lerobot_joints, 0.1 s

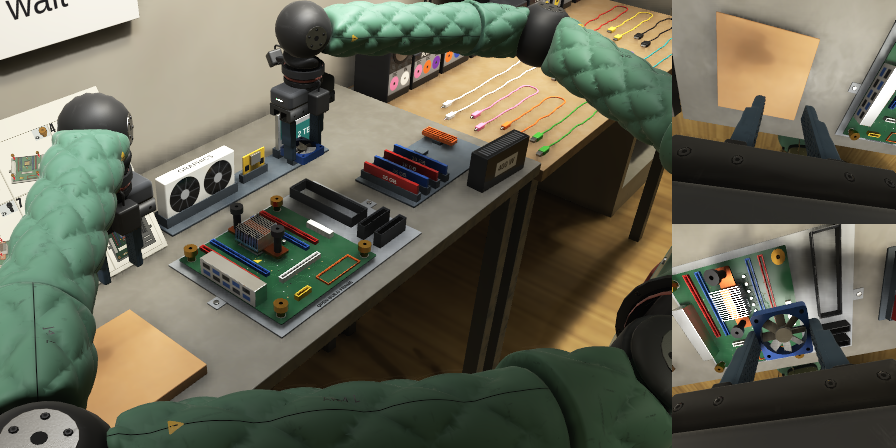R joints 92 34 -81 102 -87 99 71, 768 -73 181, 0 -1 -100, -6 -100 1, 55. L joints 106 57 -99 105 -81 91 -136, 758 337 174, 0 0 -100, -6 -100 1, 42. Torso joints 622. Camera 50 830 823, 48 -67 -57, -80 -60 3
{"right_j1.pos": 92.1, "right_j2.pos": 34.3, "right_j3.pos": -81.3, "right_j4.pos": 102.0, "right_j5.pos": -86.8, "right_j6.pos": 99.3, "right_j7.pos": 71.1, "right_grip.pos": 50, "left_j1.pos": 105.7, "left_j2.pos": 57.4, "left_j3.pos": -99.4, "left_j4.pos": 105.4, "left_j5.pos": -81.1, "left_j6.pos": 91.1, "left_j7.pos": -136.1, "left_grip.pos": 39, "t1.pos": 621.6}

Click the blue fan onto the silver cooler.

{"right_j1.pos": 91.6, "right_j2.pos": 29.0, "right_j3.pos": -81.8, "right_j4.pos": 98.4, "right_j5.pos": -88.0, "right_j6.pos": 98.5, "right_j7.pos": 72.7, "right_grip.pos": 41, "left_j1.pos": 105.7, "left_j2.pos": 57.4, "left_j3.pos": -99.4, "left_j4.pos": 105.5, "left_j5.pos": -81.1, "left_j6.pos": 91.1, "left_j7.pos": -136.1, "left_grip.pos": 39, "t1.pos": 621.5}
